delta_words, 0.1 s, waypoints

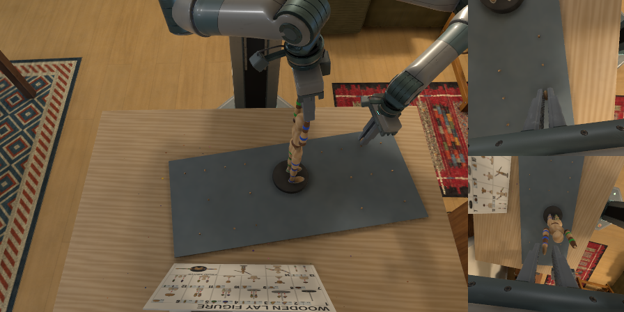R 129 648 469, 16 99 1, -7 0 100, 26. L 381 1034 616, -17 98 -3, -16 0 99, 8. Base. Camera 1089, -5 88 48, 100 6 0

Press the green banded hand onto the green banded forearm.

R left 15 down 5 near 1 cw 10 tipleft 1 L left 21 up 36 near 4 tipaway 0 close 8 B500499500
